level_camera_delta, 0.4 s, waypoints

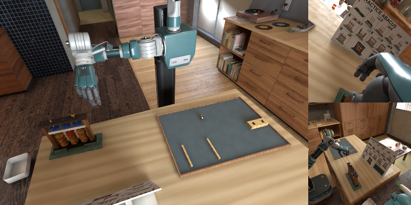R -252 412 533, 0 100 -2, 22 -2 -97, 30, tips 15 24 124, 24 69 125, 6 69 125, -10 40 66, -22 39 59. Base. Camera 1444, -4 64 77, 100 6 0

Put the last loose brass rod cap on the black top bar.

R648523543501499499499t500500500i500500500m500500500r500501500l500500499
